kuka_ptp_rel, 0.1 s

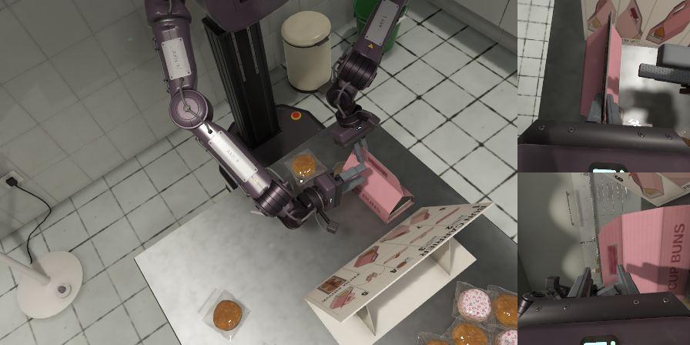R joints 55 25 -74 39 -40 65 -68, 605 -58 173, 8 99 -7, 0 -7 -100, 45. L joints 67 15 -85 81 -69 -44 -34, 550 2 131, 43 0 -90, 1 -100 1, 7. Torso joints 737. Base. Camera 1021 -476 1159, -50 19 -84, 56 82 -15

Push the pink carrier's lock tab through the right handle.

L: GRIP(3.8)
